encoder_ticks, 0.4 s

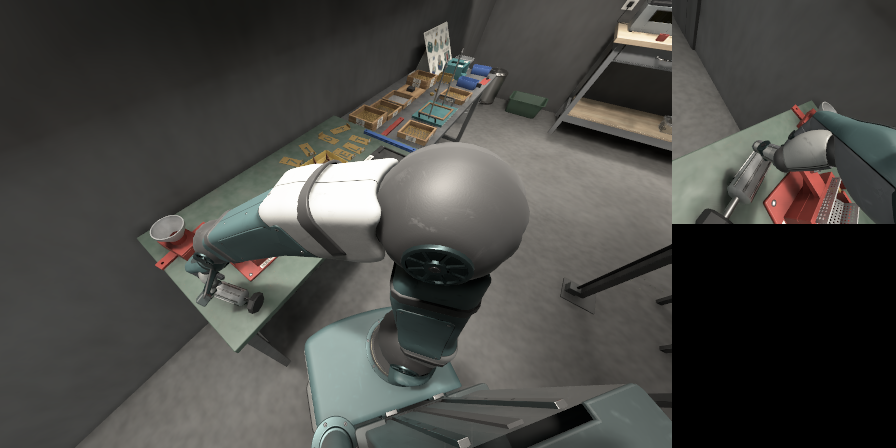R joints -55 4 125 18 -2, 312 382 109, -2 -8 -100, 55 83 -8, 0, tips 54 43 118, 20 45 119, 4 46 118. Torso joints 504. Base. Camera 12 154 648, 59 -15 -79, -25 -97 0
1423,2097,3472,2251,2020,0,54,43,118,20,45,119,4,46,118,504,0,0,2048

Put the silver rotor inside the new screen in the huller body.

1419,2136,3485,2202,2031,79,18,-5,124,22,98,126,4,98,125,504,0,0,2048
